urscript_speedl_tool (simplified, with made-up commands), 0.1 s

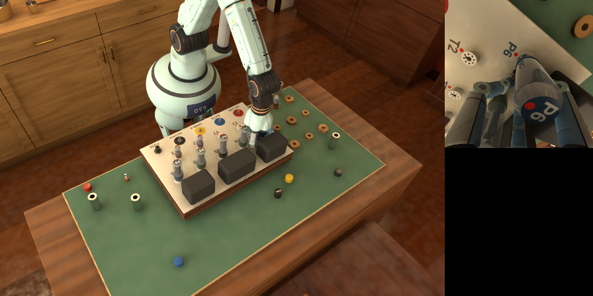R 139 912 800, 0 100 1, 63 0 -78, 20, tips 0 -16 146, 20 12 148, -13 7 145. Base. Camera 999, 2 77 64, 100 -3 0

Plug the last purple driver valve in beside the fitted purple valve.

speedl(in_tool([-0.008, 0.007, -0.021, 0.00, 0.00, 0.00]), a=5)
rq_move(246)
set_thumb([0.000, 0.000, 0.000])
set_index([0.000, 0.000, 0.000])
set_middle([0.000, 0.000, 0.000])
set_base([0.000, 0.000, 0.00])
